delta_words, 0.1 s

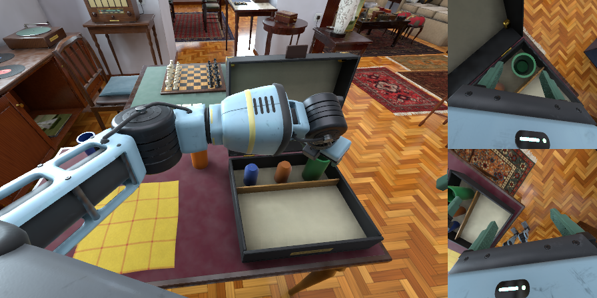R 422 271 151, 10 99 13, 82 -1 -57, 110. L 266 391 362, 41 84 36, 66 0 -75, 76. Base. Head 15 46. Camera 1327, 0 72 70, 100 0 0

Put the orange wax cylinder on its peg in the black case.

R right 0 L left 41 up 25 near 12 tipnear 1 ccw 4 tipleft 1 open 8 B500500500
